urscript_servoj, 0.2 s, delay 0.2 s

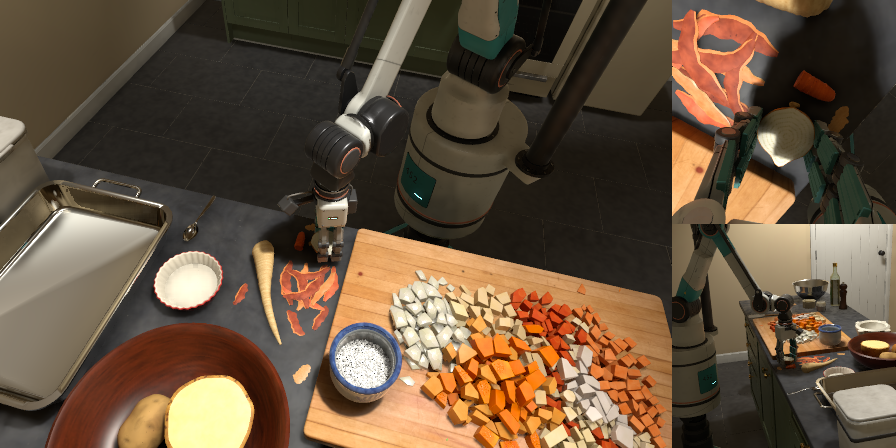R joints -16 29 150 0 90 41, 507 136 29, 0 0 -100, -42 -91 0, 55. Torso joints 142. Camera 794 569 750, -35 -51 -79, -86 51 5
servoj([-0.2752, 0.4991, 2.6139, 0.0018, 1.5681, 0.7107])
rq_move(138)
set_torso([0.142])

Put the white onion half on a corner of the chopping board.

servoj([-0.2819, 0.4249, 2.5363, 0.0024, 1.5689, 0.7173])
rq_move(157)
